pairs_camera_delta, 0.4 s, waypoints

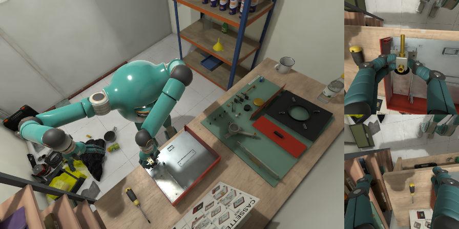R -395 212 834, 12 54 83, 81 -54 24, 126, tips 0 -75 146, 12 74 147, -12 74 147. L -109 242 916, 3 61 79, 76 -52 38, 20, tips 0 19 145, 12 -18 146, -12 -17 146. Base. Camera 972, -13 -54 -83

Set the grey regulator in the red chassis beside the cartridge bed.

R: position x=+0 y=+0 z=+0 rotation rx=+0.0 ry=+0.0 rz=+0.0 | L: position x=+1 y=+9 z=+14 rotation rx=-0.2 ry=-0.1 rz=+0.2 grip=-15 thumb thumb_x=+0 thumb_y=-25 thumb_z=-12 index index_x=+0 index_y=+19 index_z=-8 middle middle_x=+0 middle_y=+20 middle_z=-9 | base forward=+0 left=+0 turn_left=+0.0
